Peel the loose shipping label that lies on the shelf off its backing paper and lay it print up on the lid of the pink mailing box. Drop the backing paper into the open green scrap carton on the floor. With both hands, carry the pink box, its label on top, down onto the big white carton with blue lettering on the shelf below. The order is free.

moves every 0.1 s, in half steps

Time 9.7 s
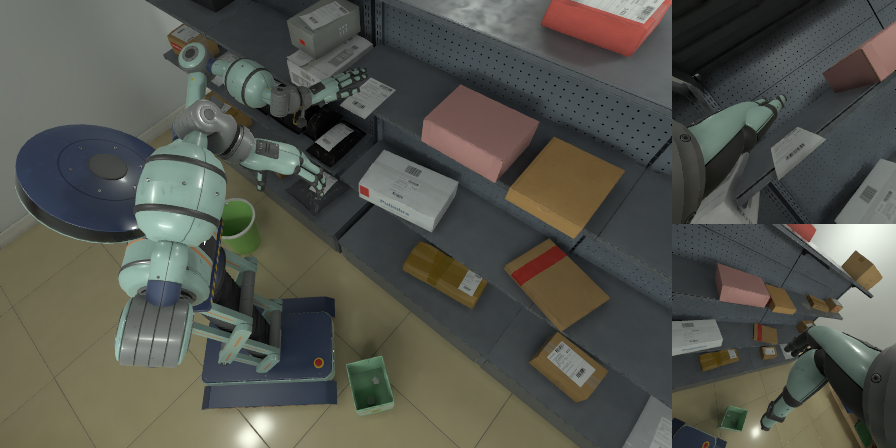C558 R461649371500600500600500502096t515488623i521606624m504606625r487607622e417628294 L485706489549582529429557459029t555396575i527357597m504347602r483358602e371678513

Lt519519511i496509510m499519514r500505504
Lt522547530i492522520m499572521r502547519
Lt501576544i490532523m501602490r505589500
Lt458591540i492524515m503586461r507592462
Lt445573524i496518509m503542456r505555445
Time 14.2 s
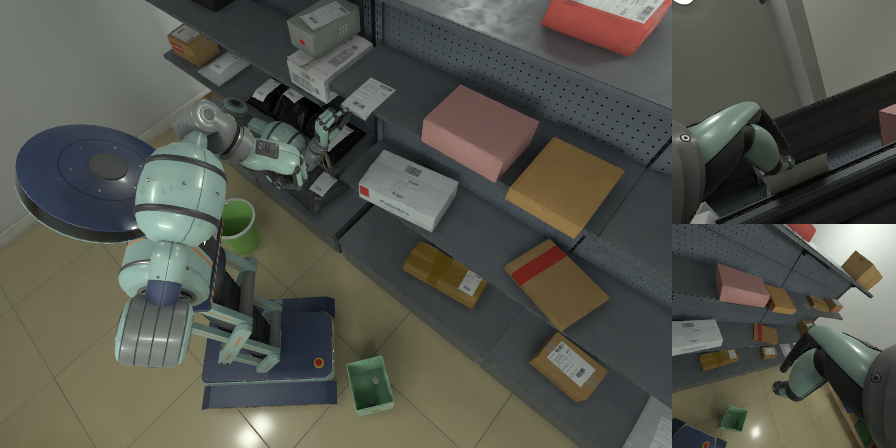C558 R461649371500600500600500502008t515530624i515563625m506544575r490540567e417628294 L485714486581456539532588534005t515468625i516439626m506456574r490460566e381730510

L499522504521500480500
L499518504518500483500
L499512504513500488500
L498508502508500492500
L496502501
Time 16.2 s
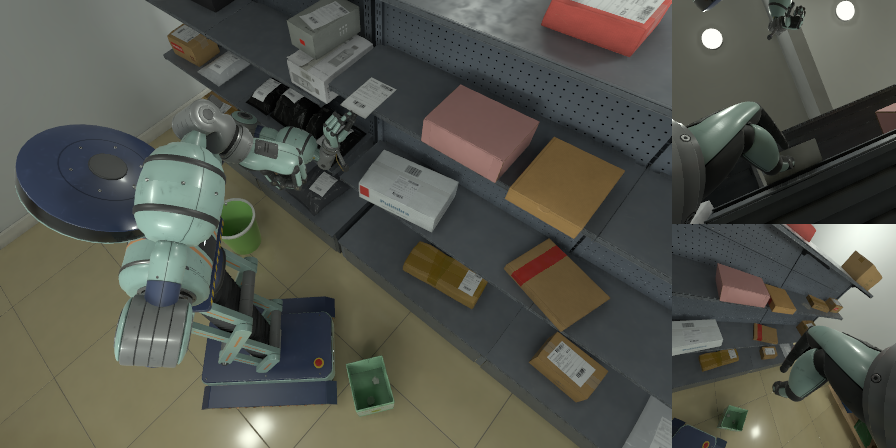C558 R460649371500600500600500502008t515530624i515563625m506544575r490540567e417628294 L488718489572439533544577547005t515468625i516439626m506456574r490460566e387740506

L506508510
L506508510
L506508510500500502500
L504508509497500503500
L502510511492500507500
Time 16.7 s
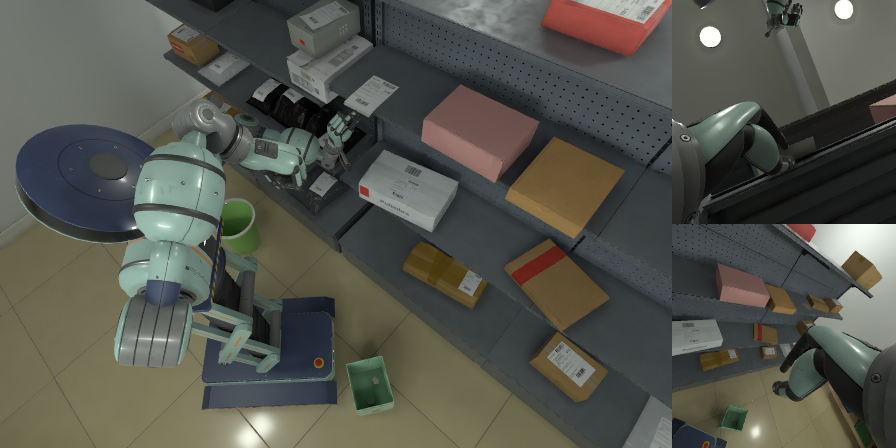C558 R460649371500600500600500502008t515530624i515563625m506544575r490540567e417628294 L492721492573440533543578547005t515468625i516439626m506456574r490460566e389742504

L502510509487500512500
L502506509482498515500
L500504508480498518500
L499504504477500522500
L497500503475500523500
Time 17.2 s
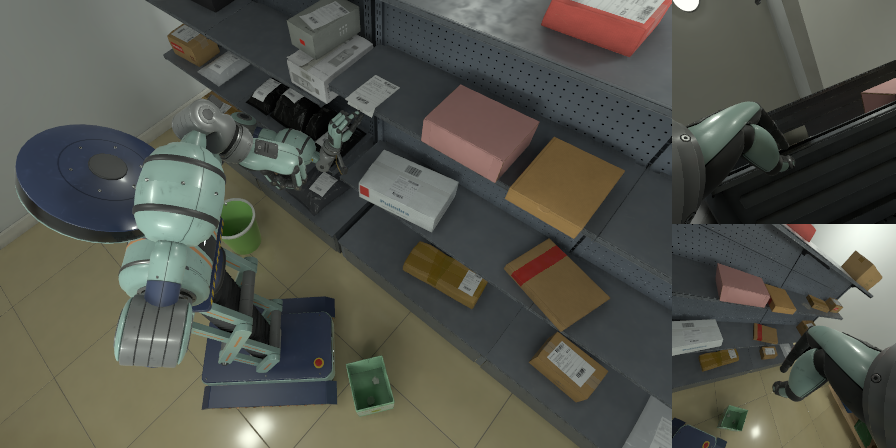C558 R460649371500600500600500502008t515530624i515563625m506544575r490540567e417628294 L494724494580458542530590532005t515468625i516439626m506456574r490460566e386740506

L496496501480500518500
L494492501490500510500
L496490501508500493500
L498490502521500480500
L498494502528500475500
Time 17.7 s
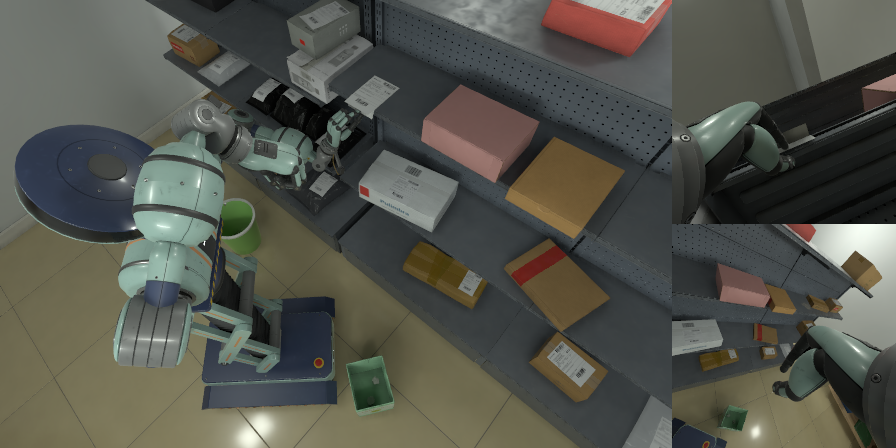C558 R460649371500600500600500502008t515530624i515563625m506544575r490540567e417628294 L494722494581460543528591531005t515468625i516439626m506456574r490460566e385739506

L498494502528500475500
L498496500525500477500
L498496500520500482500
L496496499511500488500
hold
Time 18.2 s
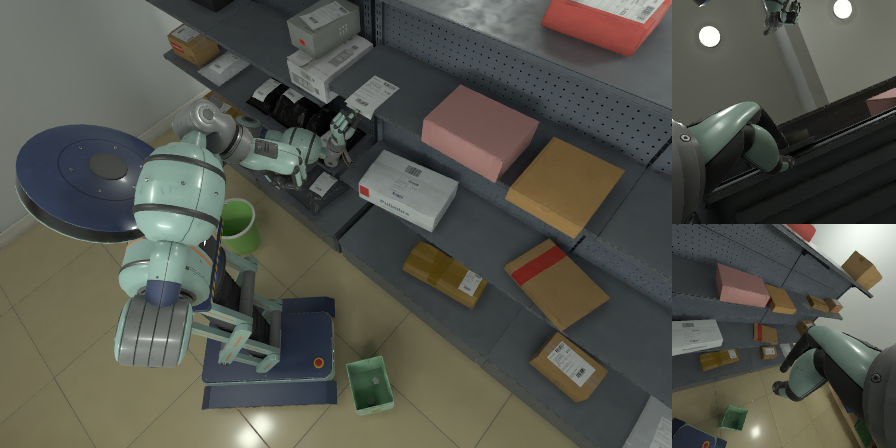C558 R460649371500600500600500502008t515530624i515563625m506544575r490540567e417628294 L494721494572439533543577548005t515468625i516439626m506456574r490460566e391743503

L496498501500500500500
hold
hold
hold
L492494498t500498500i500501500
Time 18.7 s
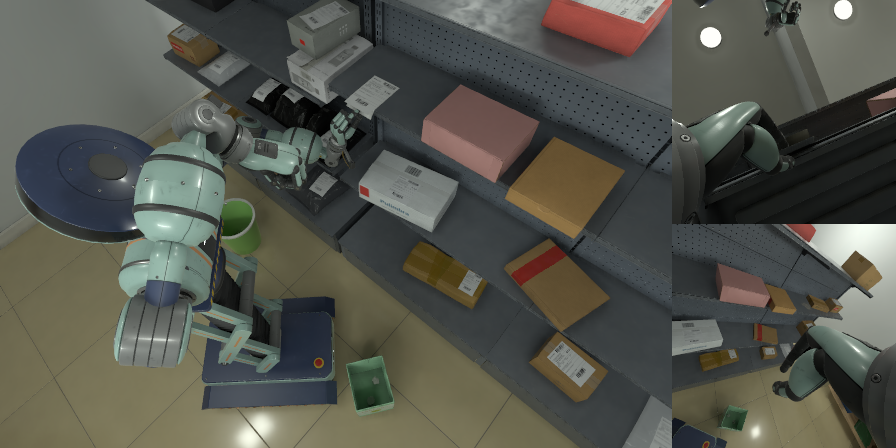C558 R460649371500600500600500502008t515530624i515563625m506544575r490540567e417628294 L494721494572439533543577548005t515468625i516439626m506456574r490460566e391743503

L491490496t500495500i500505500
L491488496t500494500
L491490496t500494500i501506500
L493492496t500494500i501506500
L494492499t500495500i501506500
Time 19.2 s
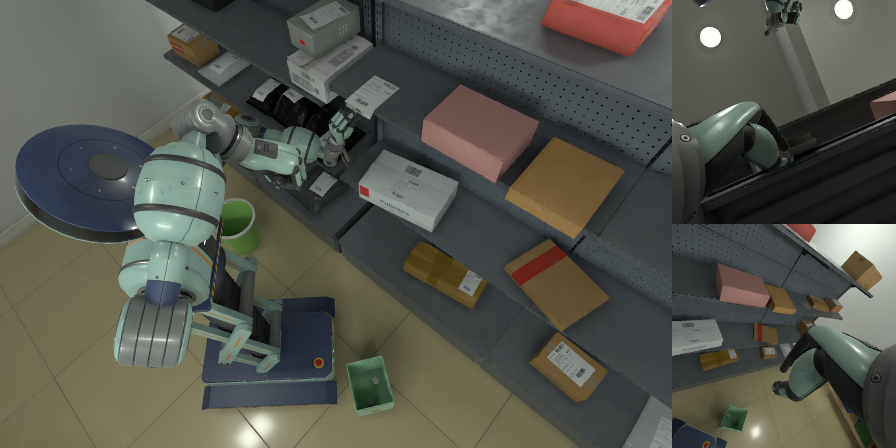C558 R460649371500600500600500502008t515530624i515563625m506544575r490540567e417628294 L493719493572439533543577547000t515461625i516445626m506456574r490460566e390742504

Lt500494498i501507498r500500499
L494496501t501482493i503518492m500500498r500500498
R497498503502498498500 L492496498t503469485i505528485m500500497r500500497
R501498506505496497500 L489490494t505462479i507532480m500500497r500500497
R506496511509494496500 L486484489m500500497r500500497
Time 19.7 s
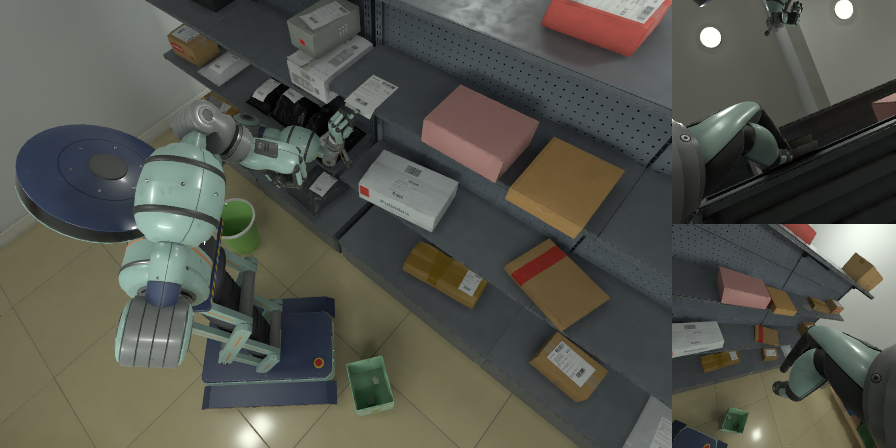C558 R461649372501600501600499503008t515530624i515563625m506544575r490540567e417628293 L492718493572439533543577547000t515459625i517450625m506456572r490460564e389741505

R511496517513492497500 L481480486t505461480i507534479m500500497r500500497
R516496522517490496500 L470474477m500500497r500500497
R519496525520490492500 L461470465m500500497r500500497
R519494527522488493500 L449472452t507464481i508537478m500500497r500500497
R517494526522486493500 L441472444
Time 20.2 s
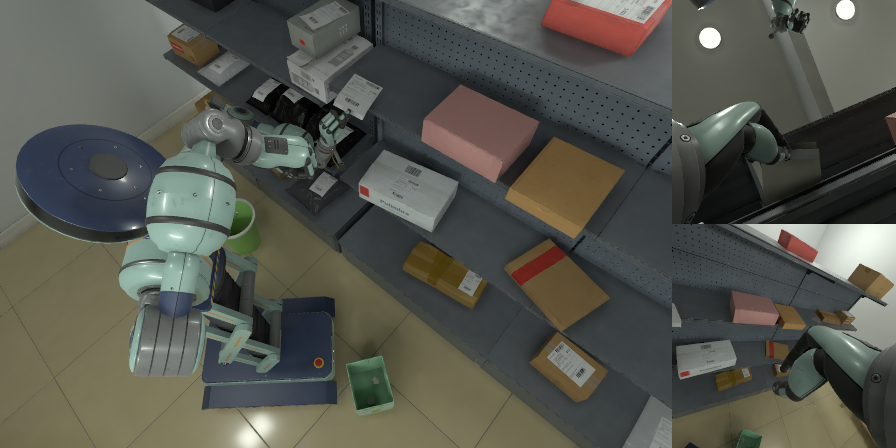C558 R466648379505598518599493512008t515530624i515563625m506544575r490540567e421631291 L485712484572439533543577547000t513455624i517448626m506456567r490460559e384735508

R519496527522488493500 L432470436t508465481i508538477m500500497r500499498
R519496527520488492500 L433470432
R521496527520488492500 L445464431500502498500
R520496529522488493500 L460458428500506498500m500499498r499499499
R519496527522488493500 L483450429500508498500
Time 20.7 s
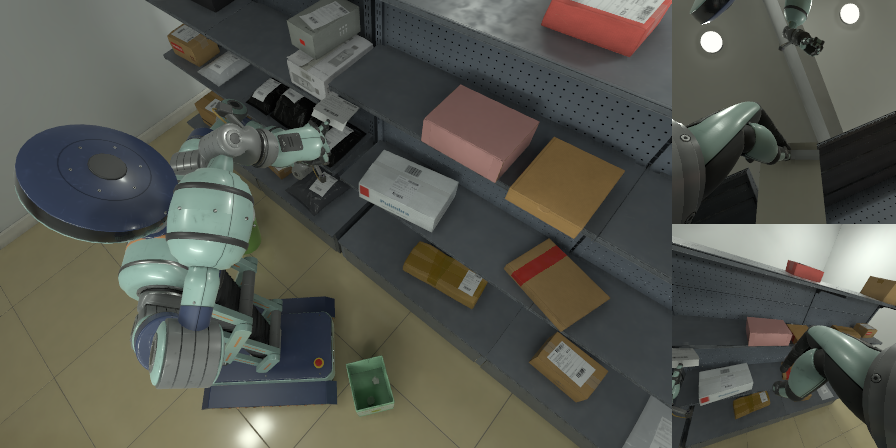C558 R473646387509592537596482521008t515530624i515563625m506544575r490540567e427636287 L470703465573440532544577546000t513455624i517448626m506456564r490459557e380730511

R521496527522486493500 L500440426500512498500
R521496527520486492500e535530497 L512434427502514498500t509464480r500498499
R521496527520488492500 L520432427502514498500
R519496527522488493500 L524430427500516500500
R518498529522488493500 L526430426500516500500
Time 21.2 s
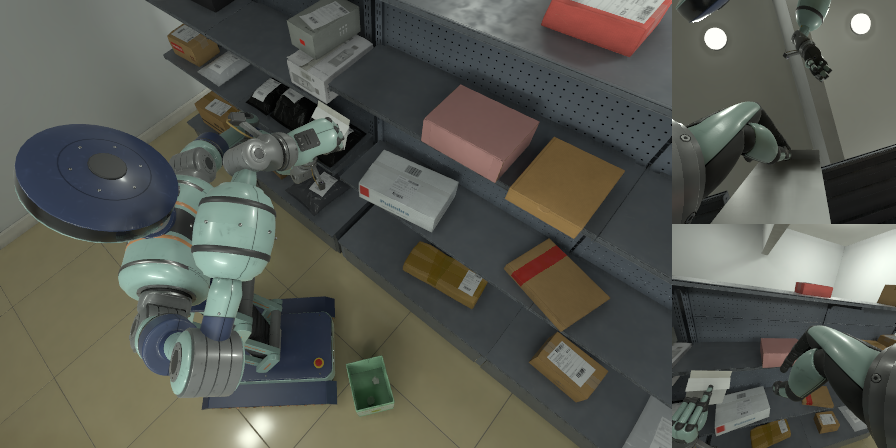C558 R479645395509583556591471528008t515530624i515563625m506544575r490540567e433642285 L474686445576439524549577541000t514456624i517448626m506455563r490456556e391741504

R521498527522488493500 L527430424502516500500
R521496527522486493500 L527430424502516500500
R521496527522486493500 L524430425502516500500
R520496529520488492500 L524430427500516500500e597508439
R517498526518490494500 L522438435500514500500
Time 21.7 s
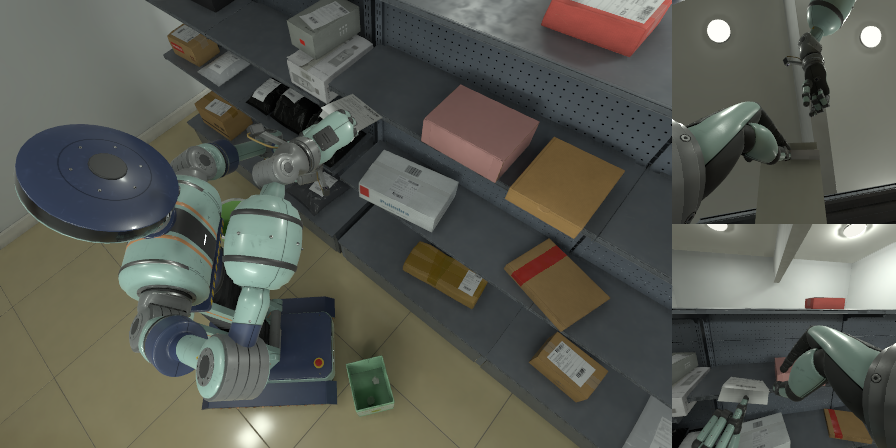C558 R485644402507571570586460532008t515530624i515563625m506544575r490540567e440650286 L481670427578439514554576535000t514456624i517448626m506455563r490456555e413748491

R512498521515492495500 L518448445502512500500t510464480i508537478
R507498514511494496500 L513462460502510500500
R502498509507496497500 L506476475
R497500505504498499500 L499488487
L497494495500502500500
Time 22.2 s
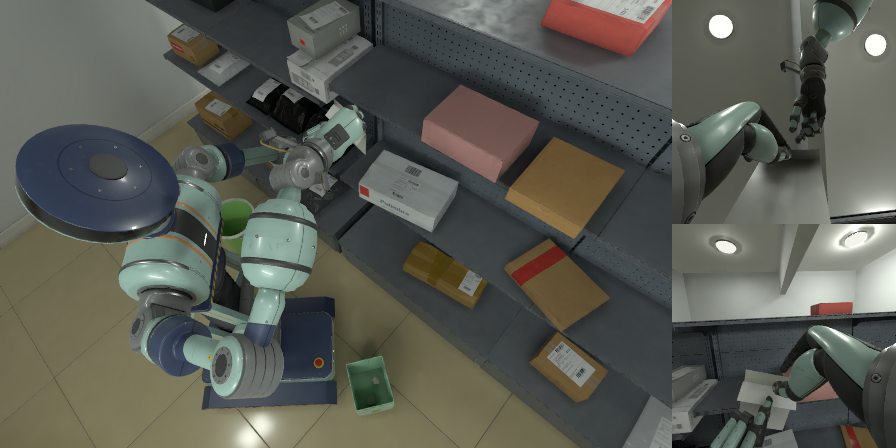C558 R489644407505563578582454532008t515530624i515563625m506544575r490540567e443654287 L486659415578439508557576531000t514456624i517448626m506455563r490456555e424747483

hold
hold
hold
hold
L498500502
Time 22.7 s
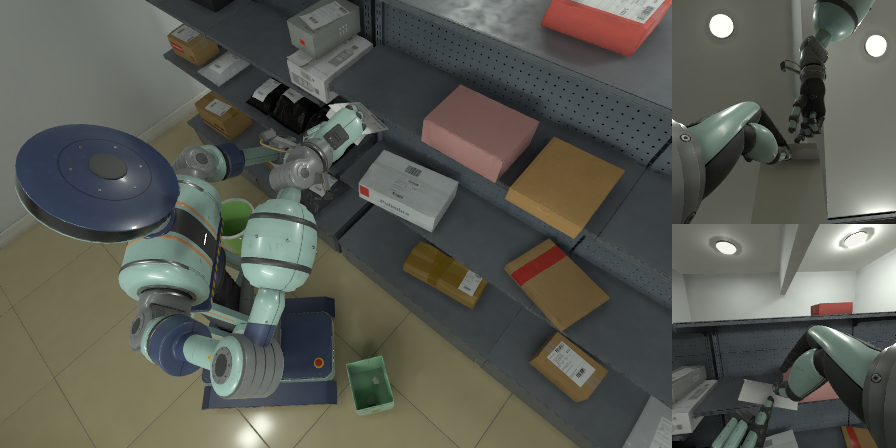C558 R489644407505562578583454532008t515530624i515563625m506544575r490540567e443654287 L486659415579439507557576531000t514456624i517448626m506455563r490456555e424747483

hold
L498498500
hold
L496498499
hold
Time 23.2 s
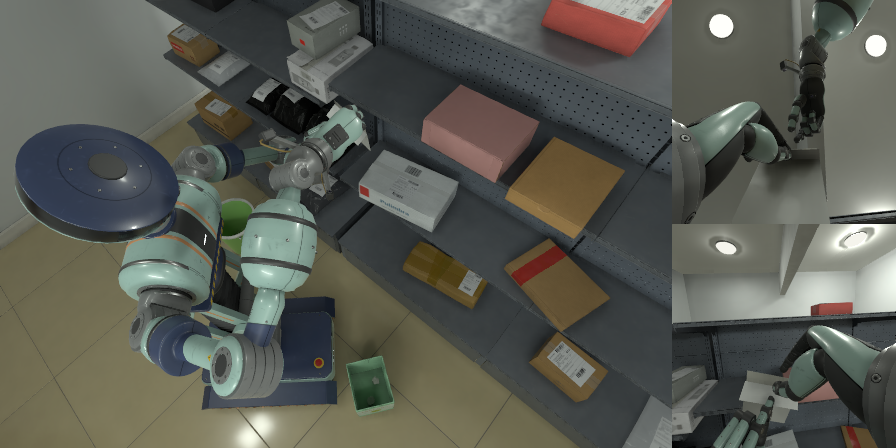C558 R489644407505562578583454532008t515530624i515563625m506544575r490540567e443654287 L486659415579439507557576531000t514456624i517448626m506455563r490456555e424747483

hold
Lt511464480i508536479
hold
hold
hold
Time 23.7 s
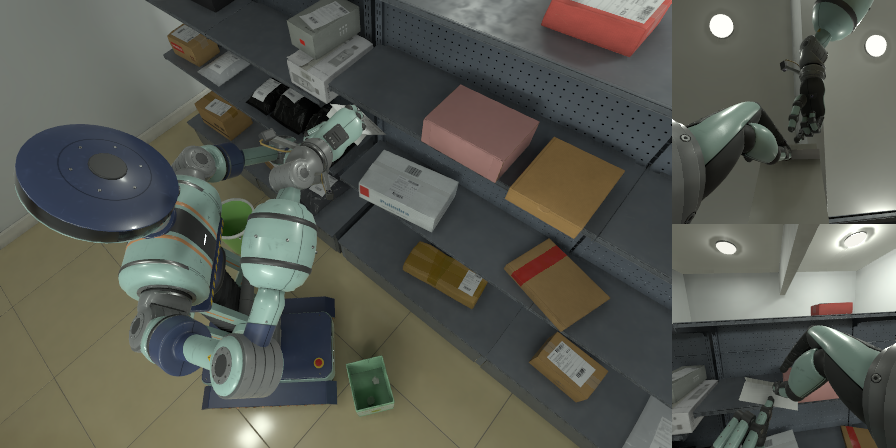C558 R488644407505562578583454532008t515530624i515563625m506544575r490540567e443654287 L486659415579439507557576531000t514456624i517448626m506455563r490456555e424747483

hold
hold
hold
hold
hold
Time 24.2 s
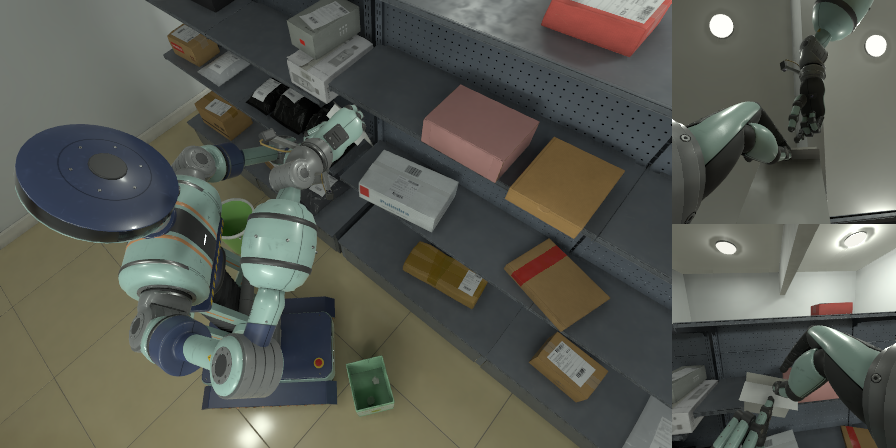C558 R488644407505563578583454532008t515530624i515563625m506544575r490540567e443654287 L486659415579439507557576531000t514456624i517448626m506455563r490456555e424747483

hold
hold
hold
hold
Lt512464479
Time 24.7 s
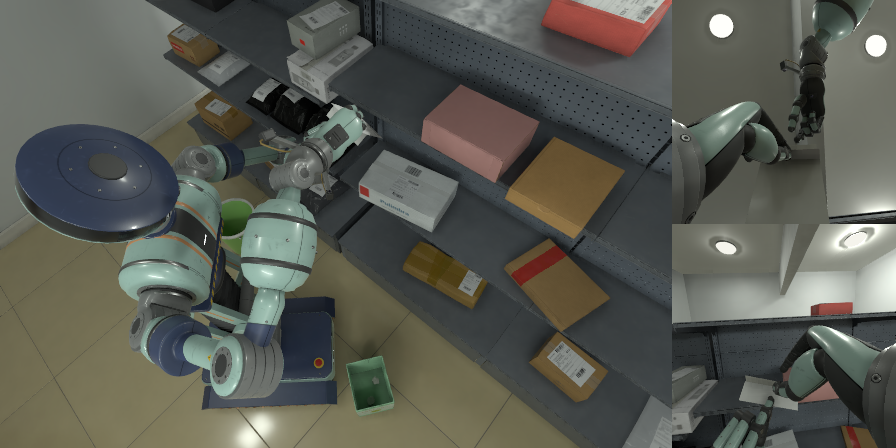C558 R489644407505563578583454532008t515530624i515563625m506544575r490540567e443654287 L486659415579439507557576531000t514456624i517448626m506455563r490456555e424747483

hold
hold
hold
hold
R503504507501494506500
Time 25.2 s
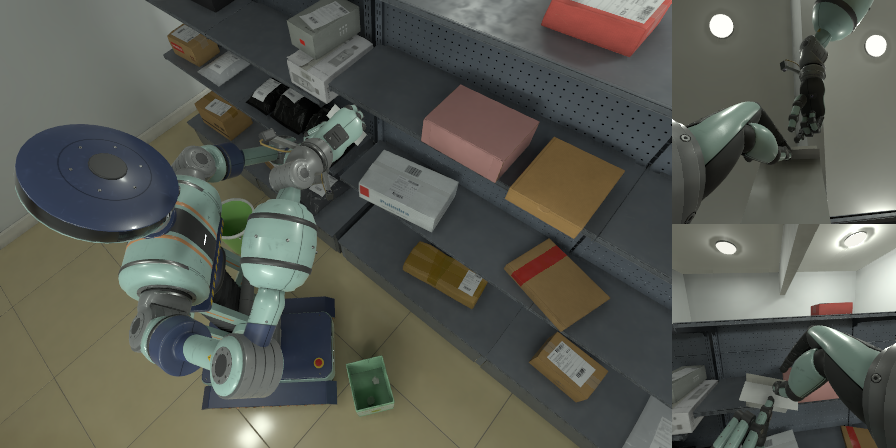C558 R489644407505563578583454532008t515530624i515563625m506544575r490540567e443654287 L486659415579439507557576531000t514456624i517448626m506455563r490456555e424747483

R510510512504490511500
R517516518505486515500
R522520521506482520500
R516522522505486513500
R504522519503494507500
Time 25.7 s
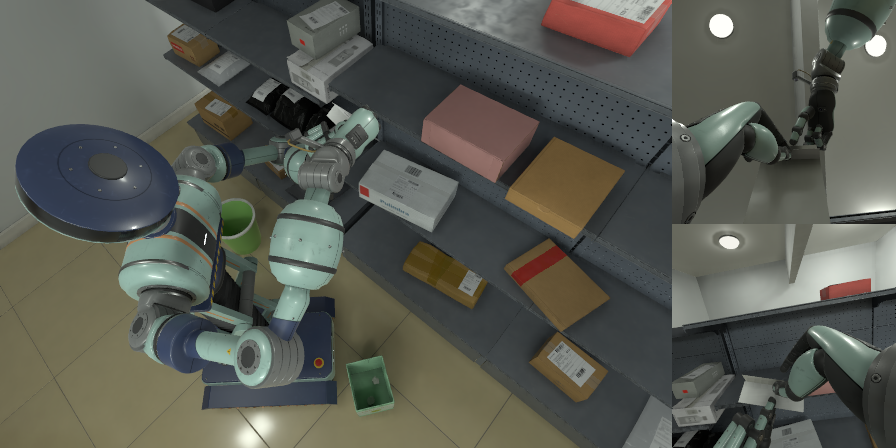C558 R493648412486559580584464541008t515530624i515563625m506544575r490540567e450662292 L486660415579439507557576531000t514456624i517448626m506455563r490456555e424747483

R495512515
R492508510
hold
hold
hold
